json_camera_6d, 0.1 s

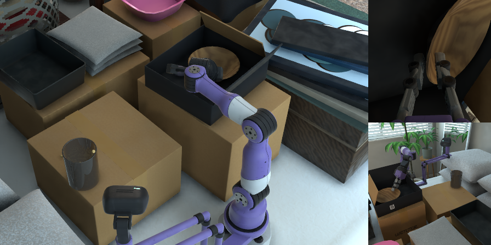R 76 -122 1637, 18 8 98, 8 -100 6, 14. Camera 1383, 3 -70 -72
{"arm": {"position": [0.076, -0.122, 1.637], "rotation": [-0.980, -0.062, 0.188, 0.076, -0.995, 0.065], "gripper": 0.014}}

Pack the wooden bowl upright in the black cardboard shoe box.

{"arm": {"position": [0.076, -0.123, 1.637], "rotation": [-0.980, -0.063, 0.188, 0.075, -0.995, 0.062], "gripper": 0.023}}
